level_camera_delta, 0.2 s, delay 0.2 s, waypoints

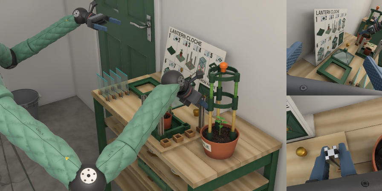R 212 834 1473, 62 70 37, 51 -1 -86, 17. L -187 681 2054, 84 12 -54, -54 -3 -84, 110. Base. Camera 970, -2 47 88, 100 4 0

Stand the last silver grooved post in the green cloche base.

R460470510500499500483 L500500500500499500500 B500500500
